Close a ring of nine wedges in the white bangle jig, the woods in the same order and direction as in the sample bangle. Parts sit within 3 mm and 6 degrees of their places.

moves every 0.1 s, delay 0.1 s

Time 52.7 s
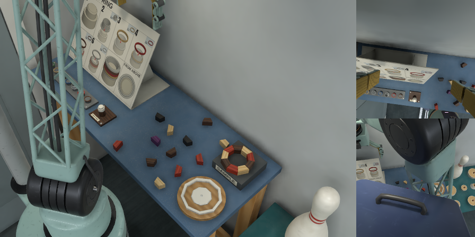C548 R464687529500600500568500427176e442548427

hold
B498500500
B491500500
B482500500
B472500500
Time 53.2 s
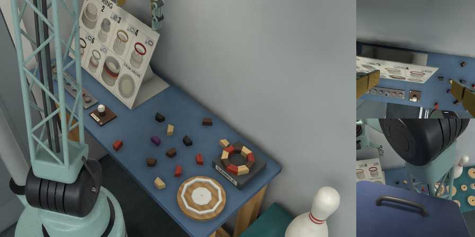C548 R463687528500600499568500427176e441548426

B463500500
B455500500
B448500500
B442500501
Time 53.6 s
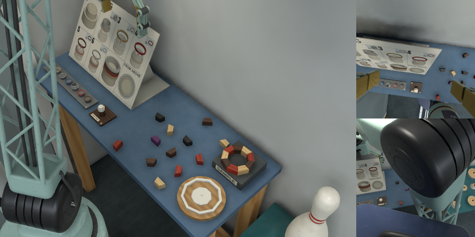C548 R451687517500600499568500427176e431548417

B438500501
B434500500
B432500500
B431500500
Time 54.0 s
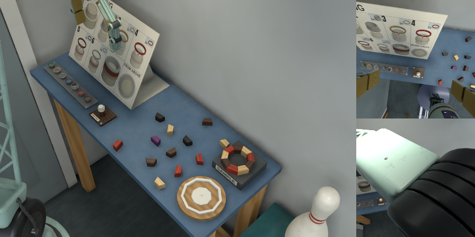C548 R432687499500600500568499427176e412548400

B432500501
B434500500
B437500500
B440500500
